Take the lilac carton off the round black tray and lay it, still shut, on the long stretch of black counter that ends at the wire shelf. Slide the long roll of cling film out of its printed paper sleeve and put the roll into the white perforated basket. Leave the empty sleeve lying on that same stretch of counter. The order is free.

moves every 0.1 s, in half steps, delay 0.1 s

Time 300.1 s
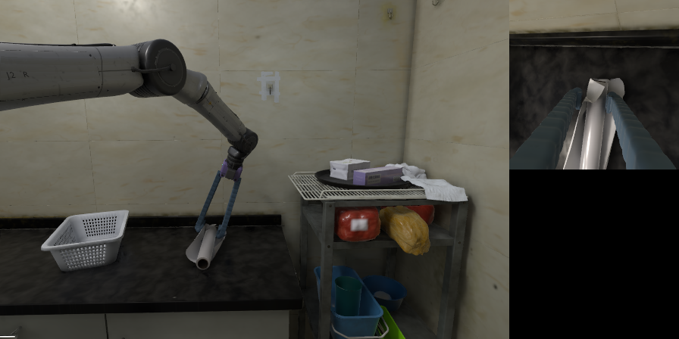C510 R454612528466592519594534504060e441470423

hold
R500504497
R502512496
R503516497
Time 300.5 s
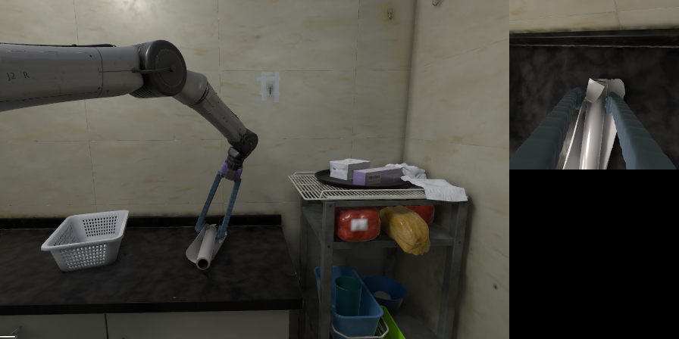C510 R454613528466592519594534504060e441470423

R502512499
R500506500
hold
hold
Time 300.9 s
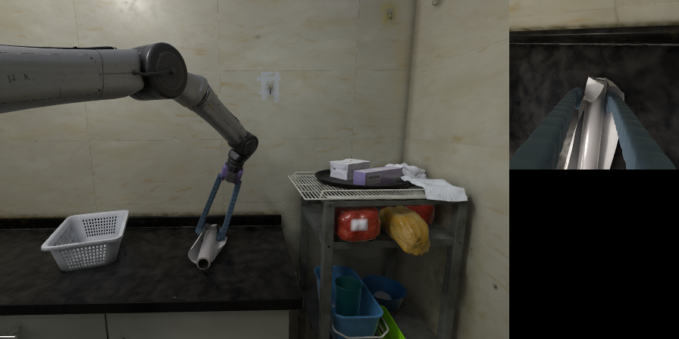C510 R454615528466592519594534504059e441471423

R502506499501502502486
R503508500
hold
R500504500
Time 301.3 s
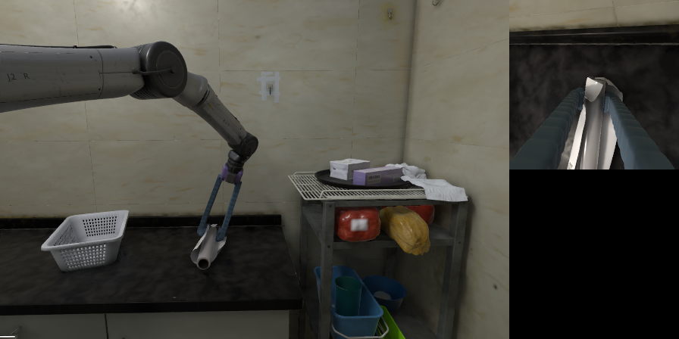C510 R455615528466592520594534503048e441471423

hold
R500504500498500501497
hold
hold
R499504498501500502500
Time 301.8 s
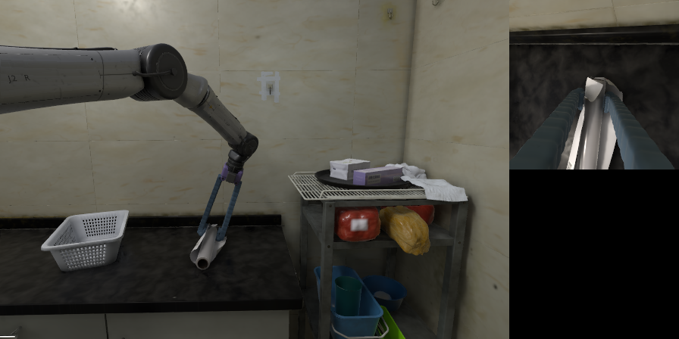C510 R455615528467592519594534503048e441472423

hold
hold
R497504500499500490500
R494504500502500477500
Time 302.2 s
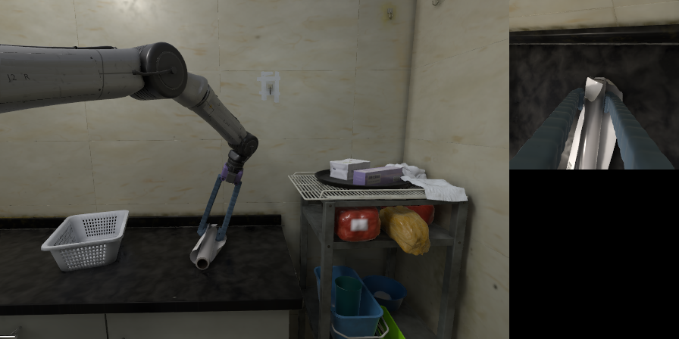C510 R455615528467592520594534503047e441471423

R490504498501500467500
R489502496500500460500
R489502496500500457500
R489502496499500456500
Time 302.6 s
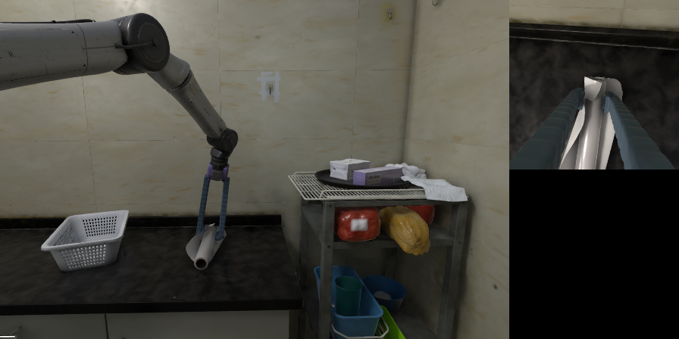C510 R454616528487597521599513503047e428454424

R490502498498500462500
R489502499498500467500
R492502499498500470500
R493502498498500470500
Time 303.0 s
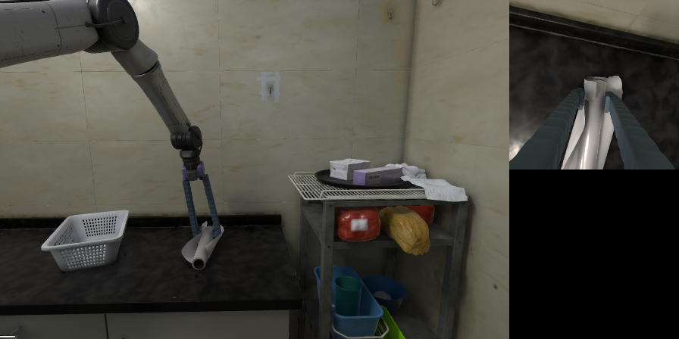C510 R452616527514597522599485504047e411443426

R493502498499500472500
R496500498
R499502498499502493500
hold
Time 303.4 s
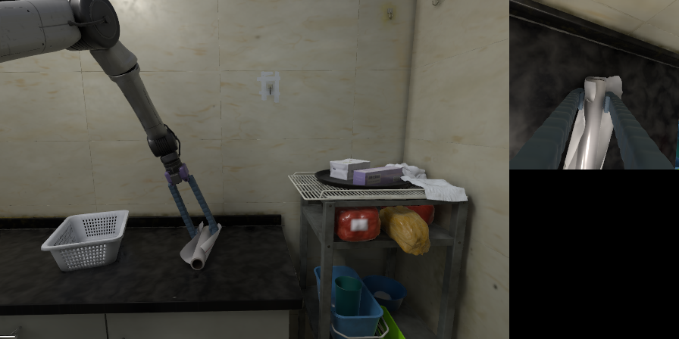C510 R450615527530593523595468504047e400442429

hold
hold
hold
hold
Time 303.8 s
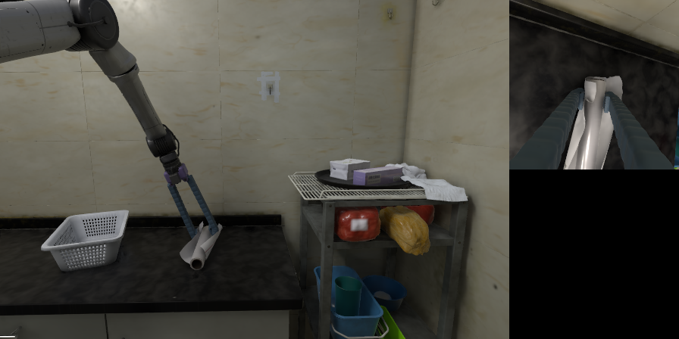C510 R450615527531593522595468503047e400442429

hold
R500500500500500500511
R499496498
R499496498498500510500
R499500498499500520500
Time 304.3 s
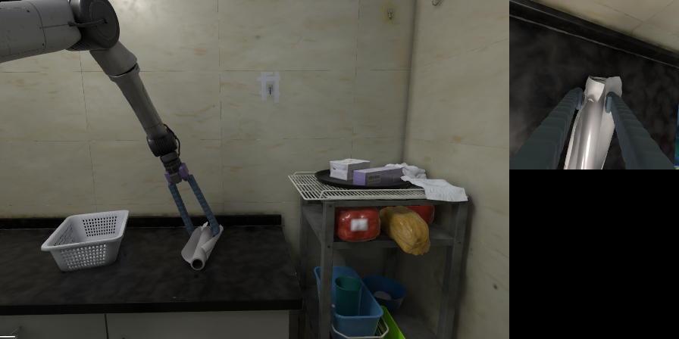C510 R450615527530593522595468504058e400441429

R506498500501500528500
R504494499501500531500
R501494502499500533500
R501498502500500537500
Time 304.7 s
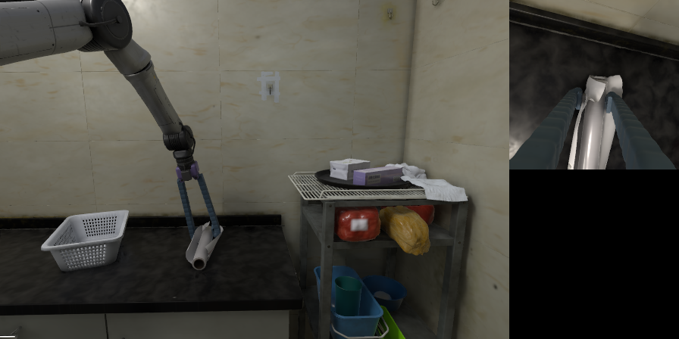C510 R450615527514597521599485504058e410443426

R501498502500500543500
R504496502501500544500
R501498502501500541500
R500498500502500536500
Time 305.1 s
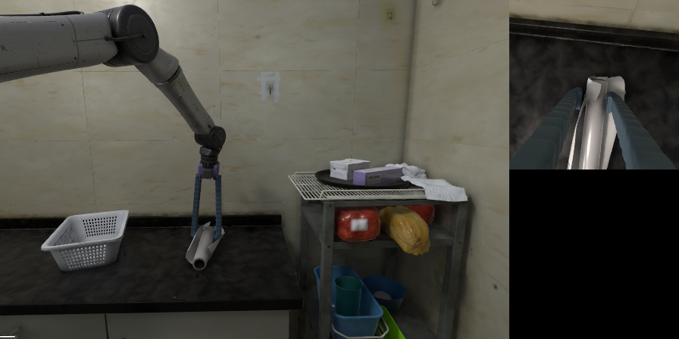C510 R451615527487597519599513503058e427453425

R500498500501500528500
hold
R500500500502500506500
hold
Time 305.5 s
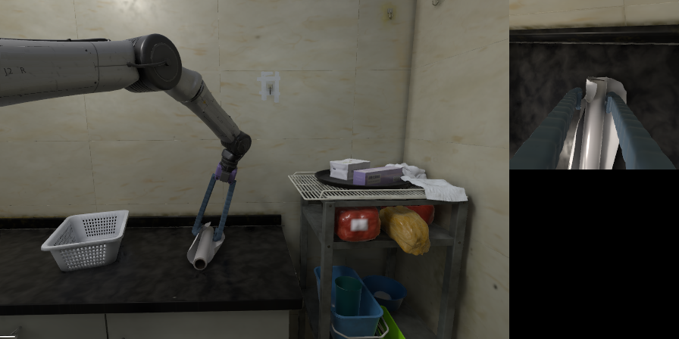C510 R451615527468593519595532503058e438467424

hold
hold
hold
hold
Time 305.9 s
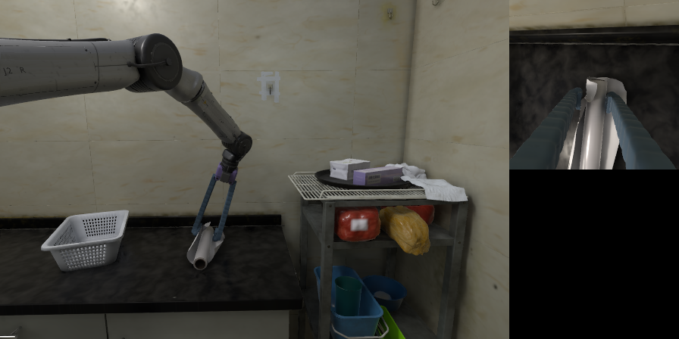C510 R451615527468593520595532503058e438467423

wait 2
R504504499500500500490
R507506499500500500490
R506504500500500500490
hold
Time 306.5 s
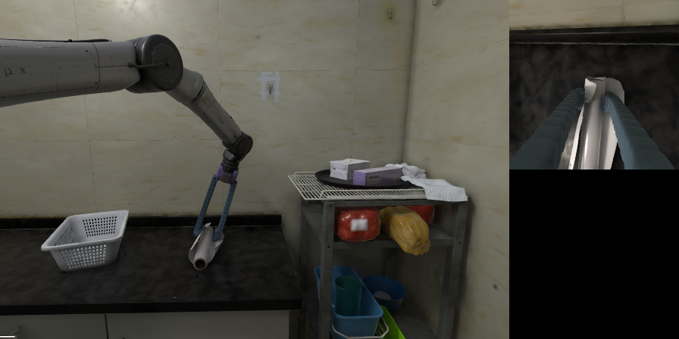C510 R451615527468593520595532503047e438467423

hold
hold
R502502499500500500507
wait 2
R499504498499500490500
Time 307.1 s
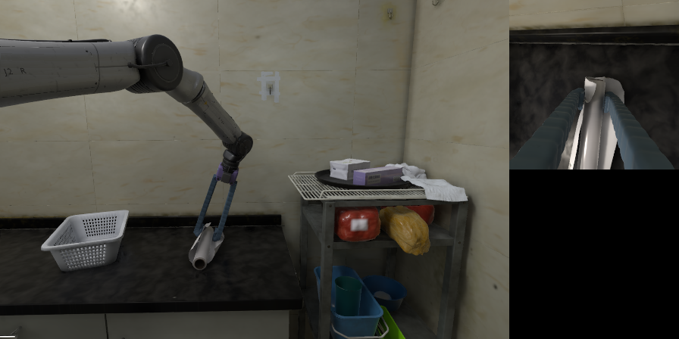C510 R451615527468593520595532504047e438467423

R496504498500500479500
R490504498501500467500
R489504496498500462500
R489504496497500457500
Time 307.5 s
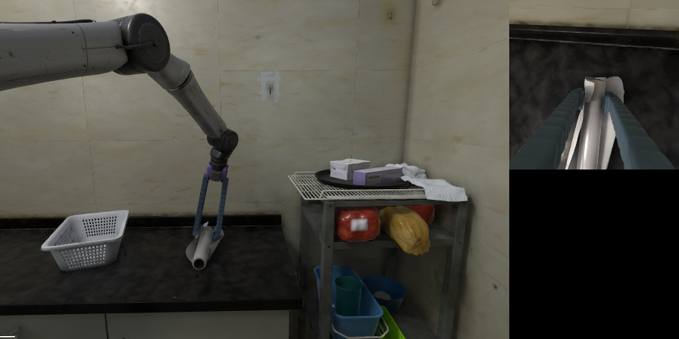C510 R450615527483596522599516504047e431456424

R490504495497500457500
R490504495498502462500
R492504497500502466500
R493504498499500469500
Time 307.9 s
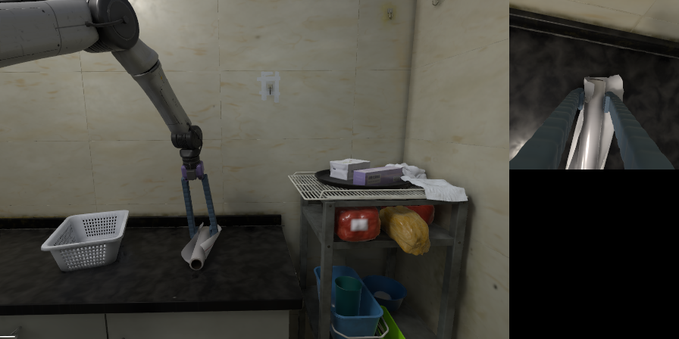C510 R449615527511597522599488503047e413443426

R493504498499500472500
R492504499497500476500
R494504500498500486500
hold
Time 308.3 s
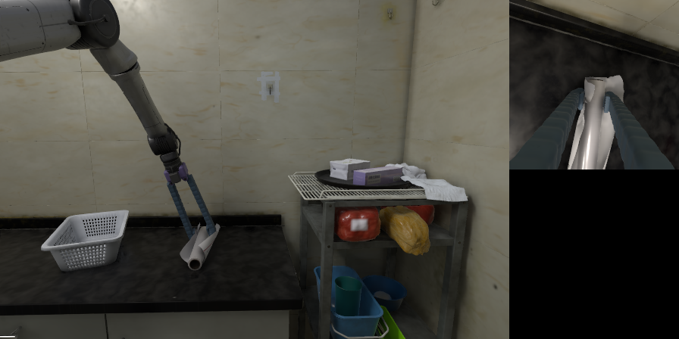C510 R447615527528593522595470504047e401441428

hold
R502498499
hold
hold
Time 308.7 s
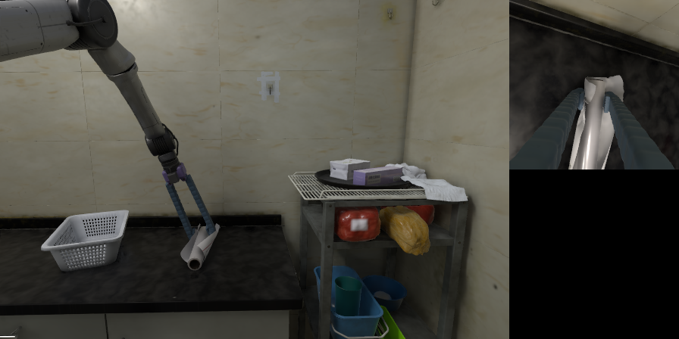C510 R447615527529593522595470504047e399441429

R500498500
hold
hold
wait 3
R500498500500500500517
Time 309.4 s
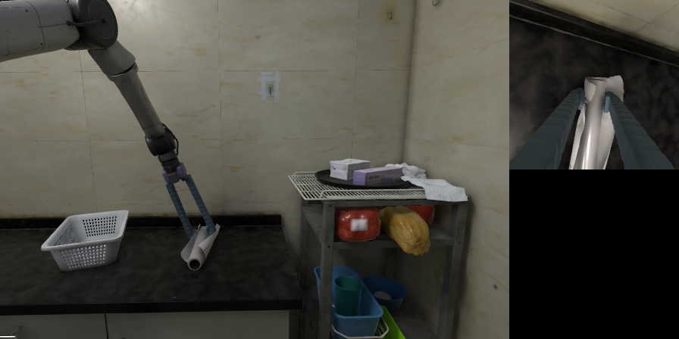C510 R447615527529593522595470504047e399441429

R500492500499500508500
R497486500500500518500
R498484501501500526500
R500484500501500528500
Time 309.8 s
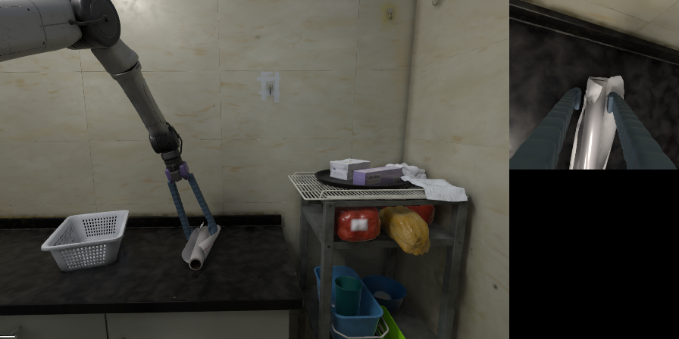C510 R447614527523595521597476503064e402440428

R500486500502500533500
R500484500502500536500
R501482502502498538500
R501482502501498541500
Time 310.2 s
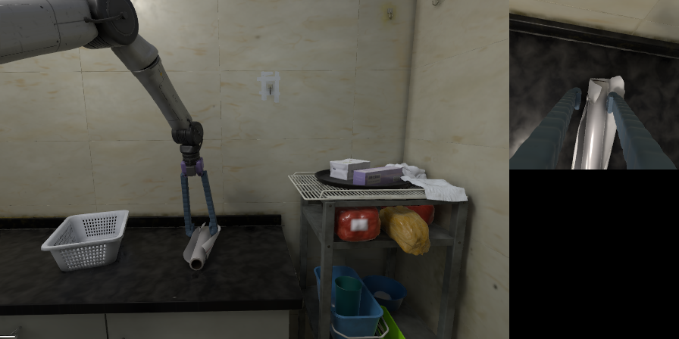C510 R447611527502598521600497503064e415442424

R503484500503500543500
R504484502503500543500
R504486499502500538500
R504488499502500536500
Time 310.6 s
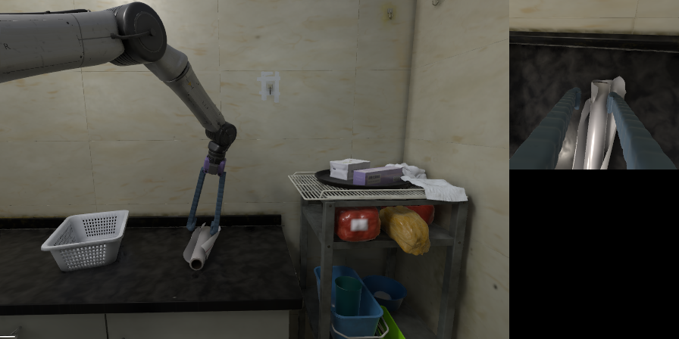C510 R447608528474594522596526503064e432454422

R504488499502500533500
R506490498502502527500
R503494497500502518500
hold
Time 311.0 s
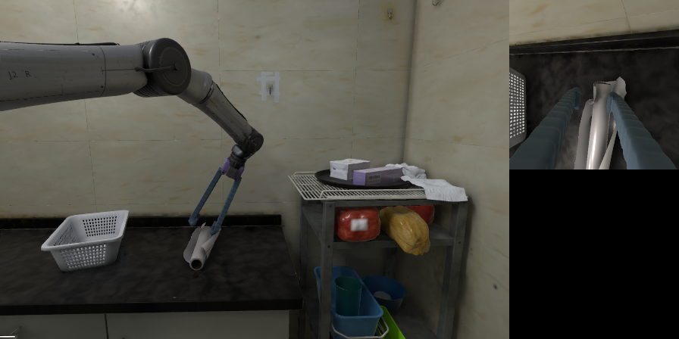C510 R448606528453586522588547503064e444471421

hold
R500500497501500502500
hold
hold
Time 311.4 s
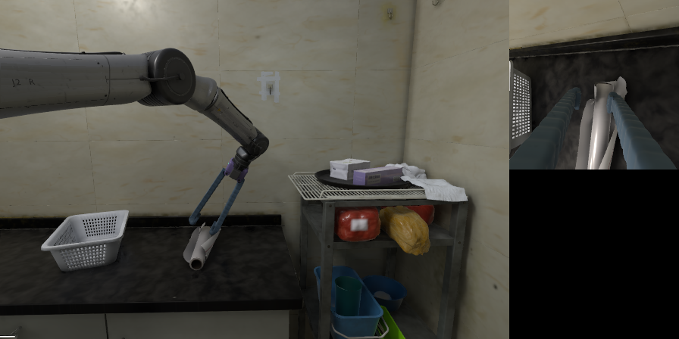C510 R448605527450584522586550503064e446475420

hold
hold
hold
hold
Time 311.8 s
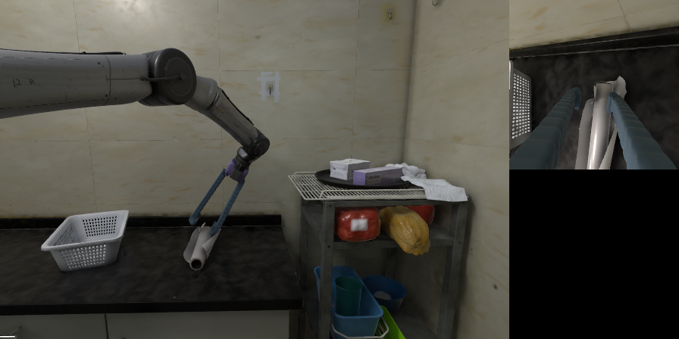C510 R448606527450584522586551503064e447475420

hold
hold
R507498502
R514500501
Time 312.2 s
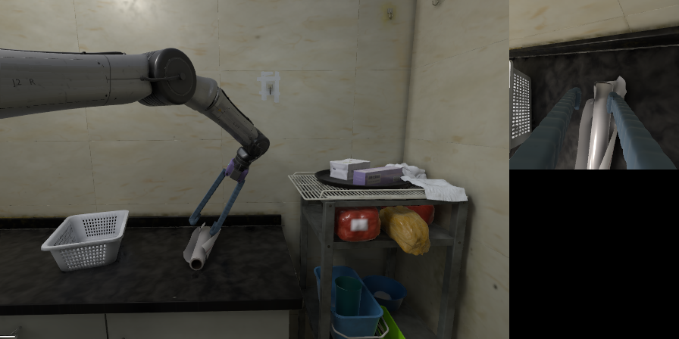C510 R448606527450584522586551503064e447475420

R516502500
R514500498
hold
hold
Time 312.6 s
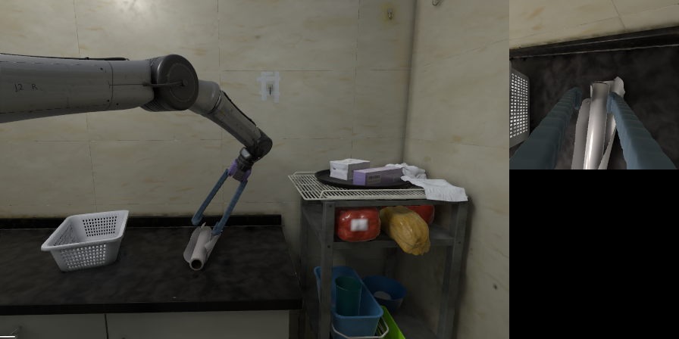C510 R451606527450584522586551503064e448479420

R501496502
hold
hold
R510502499502500499466
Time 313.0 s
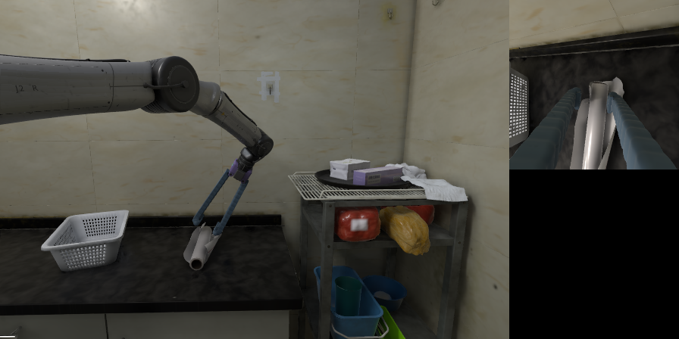C510 R451606528450584522586551503064e448479420

R518508500
R518510500
R515506502
hold
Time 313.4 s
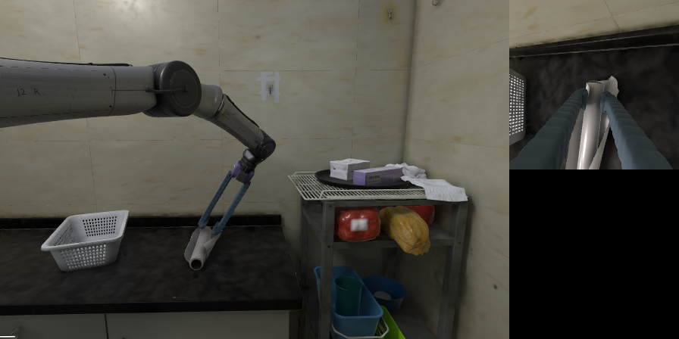C510 R455608528450584522586550503030e450484420

R503500500
hold
hold
R511502501500500500490
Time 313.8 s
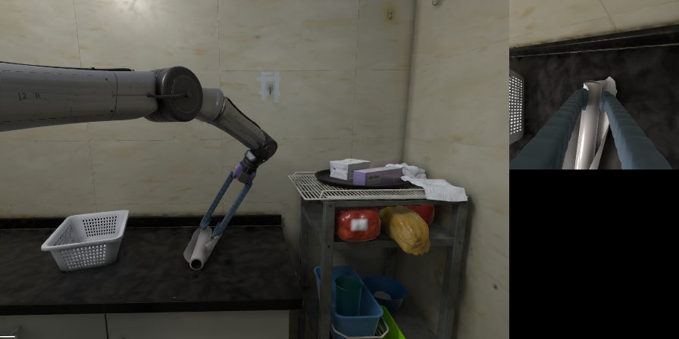C510 R455609528450584523586550503030e450484420

R521510503500500500490
R524516503500500500490
R517518501500500500490
R511522501500500500492
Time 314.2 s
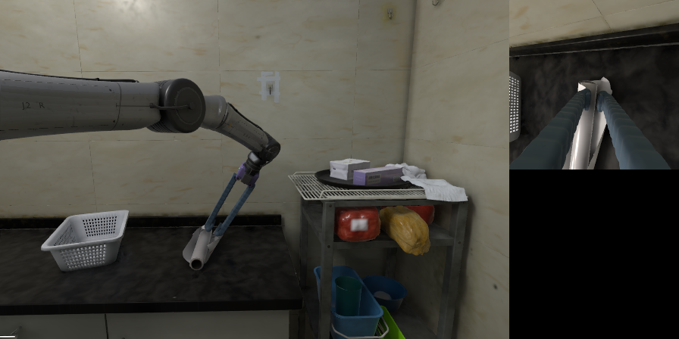C510 R459610528451584522586550503015e452492419

R508524501500500500495
R506518500
R506510500
R503508500
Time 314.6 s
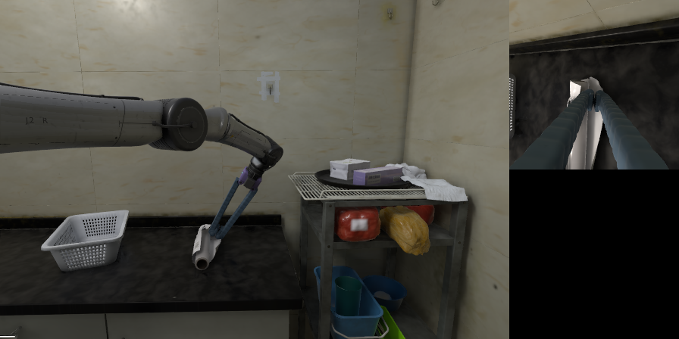C510 R461615528451584522587550503001e452503419

hold
hold
hold
R500500500
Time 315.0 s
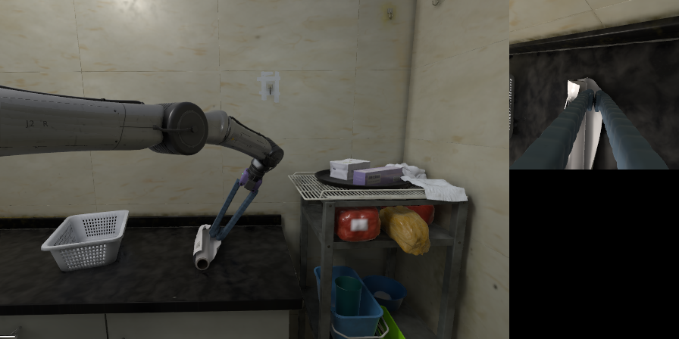C510 R461616528450584522586550503001e453503419

R500504500
R500506500502500499500
R497506500500500494500
R497502500501500489500
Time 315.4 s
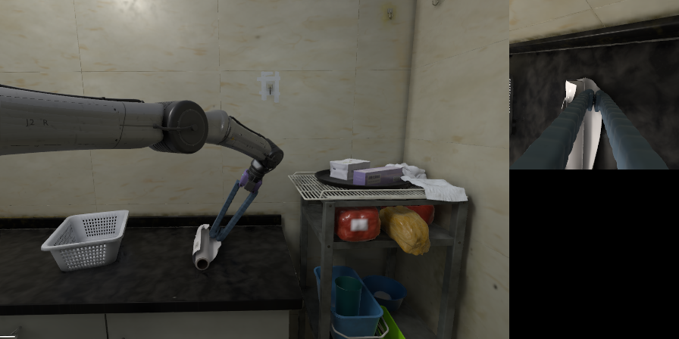C510 R461617528451584523587550503000e453502419

R497504500500500482500
R496506501500500476500
R494508500501500470500
R496508498500500466500
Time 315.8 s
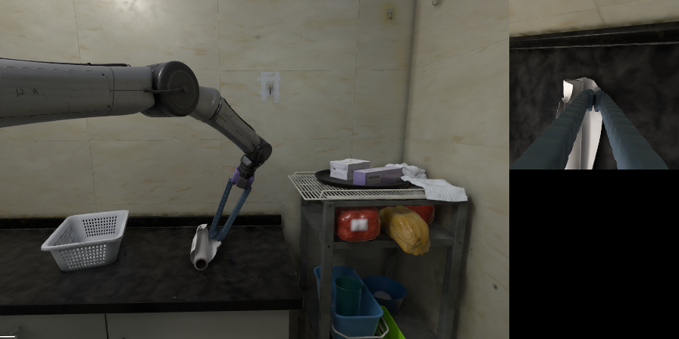C510 R460617529462590524592538504000e448482421

R496508498498500467500
R496508498498500473500
hold
hold
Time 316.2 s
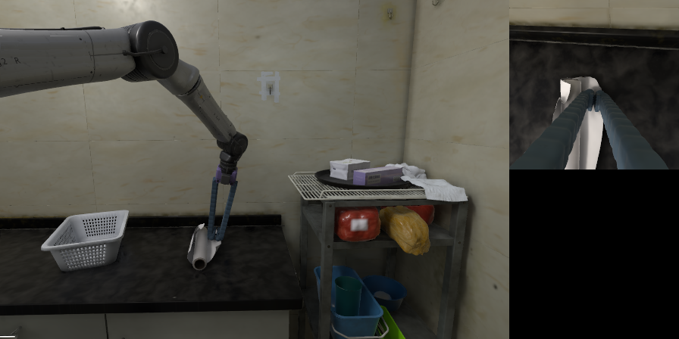C510 R459617528481595524598519504001e437461422

R502504499499500498500
hold
hold
hold
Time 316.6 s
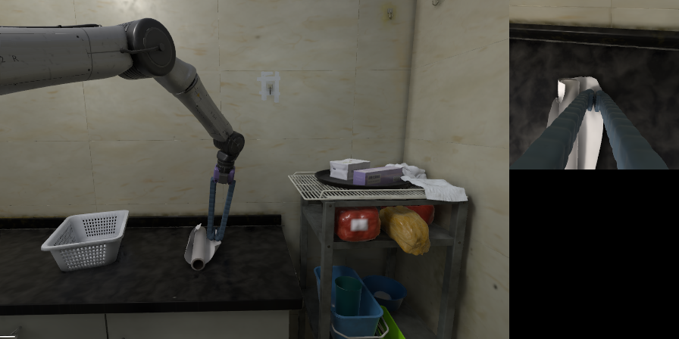C510 R460618528483596524598517503000e435459423

hold
R500508500500500503500
R500510500501500504500
R497512500
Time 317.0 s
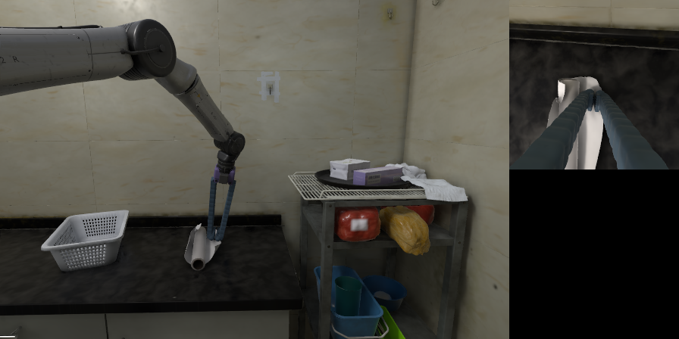C510 R460618528482595524598518503000e435460423

R496514498500500503500
hold
hold
hold
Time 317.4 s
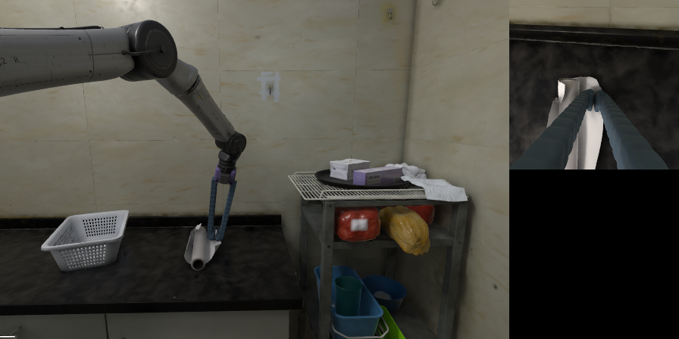C510 R460618528481595524598519503000e436460423

R489514499500500503515
R483512499
R486514499
hold
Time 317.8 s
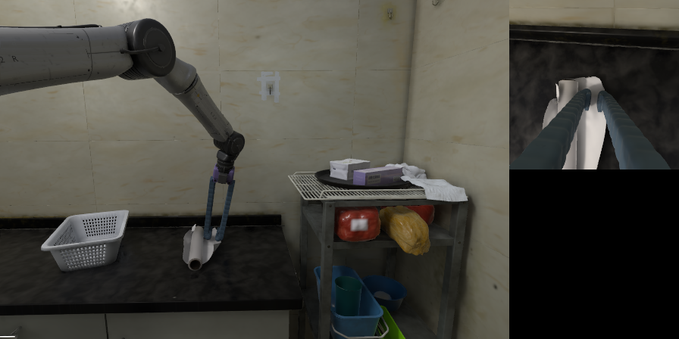C510 R458617528481595524598519503015e435459423

hold
hold
hold
hold
R489516499500500497517
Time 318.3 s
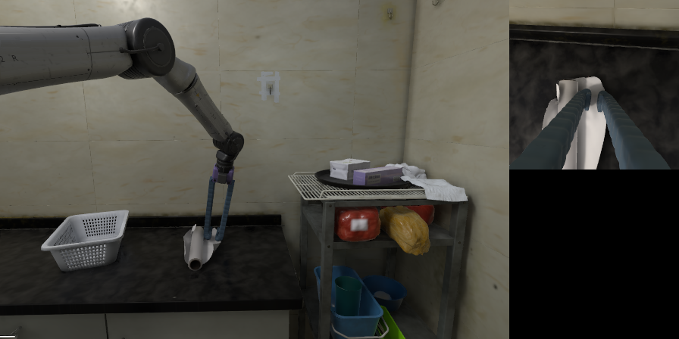C510 R458617528481595524598518503015e434459423

R482516497500500494500
R483516499
R494516500500500500500
R496516498
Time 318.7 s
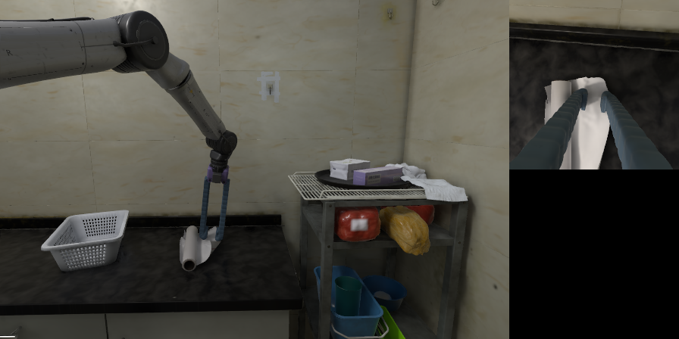C510 R456617528485596524599514503032e431455423

hold
hold
hold
R490516498500500500516
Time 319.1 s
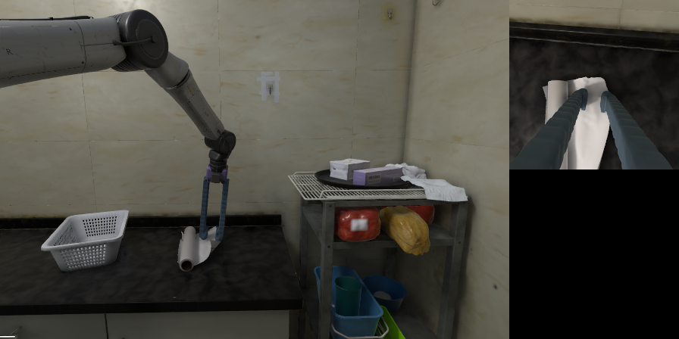C510 R456617528486596524599513503032e430455423

R483516499500500497500
R483516499
hold
hold
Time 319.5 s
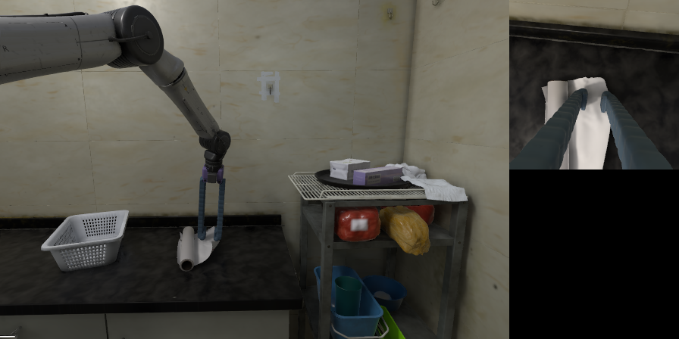C510 R454617528489596524599510503034e428452424

hold
hold
hold
hold
